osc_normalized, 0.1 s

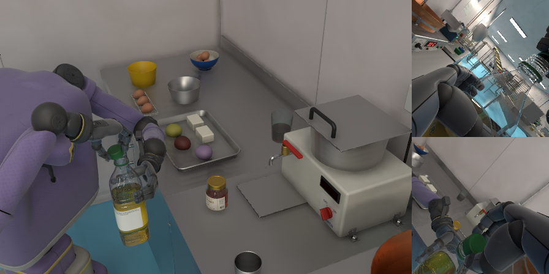R 455 -50 373, 12 22 -97, 44 86 25, 28, tips 17 14 106, 26 58 107, 7 58 107. L 465 -43 247, -32 -95 0, -95 32 0, 78, tips 17 13 103, 26 -81 108, 7 -81 108. Camera 1016 -771 978, -35 76 -55, 92 39 -4

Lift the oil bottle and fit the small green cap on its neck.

[0.007, 0.014, -0.010, -0.001, 0.005, -0.001, 0.69, 0.000, 0.000, 0.000, 0.000, 0.000, 0.000, 0.000, 0.000, 0.000, 0.000, 0.000, 0.000, 0.000, 0.000, 0.000, -0.52, 0.000, 0.000, 0.000, 0.000, 0.000, 0.000, 0.000, 0.000, 0.000]
